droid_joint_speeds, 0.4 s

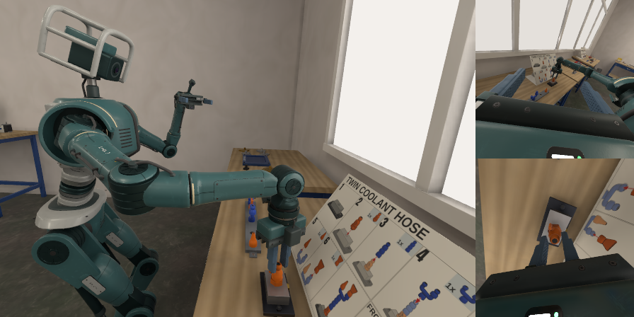R joints 67 58 -62 60 -104 91 -107, 517 -509 88, 0 1 -100, 97 26 0, 27. L joints 48 30 3 121 -81 78 -6, 409 130 461, 30 -95 -7, -95 -30 4, 110. Torso joints 384. Base. Camera 285 -912 455, 28 93 -24, 96 -28 3

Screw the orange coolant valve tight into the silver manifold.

[0.00, 0.00, 0.00, 0.01, 0.00, 0.00, -0.01, 1.00, 0.00, 0.00, 0.00, 0.00, 0.00, 0.00, 0.00, 0.00, 0.000, 0.000, 0.000, 0.000]
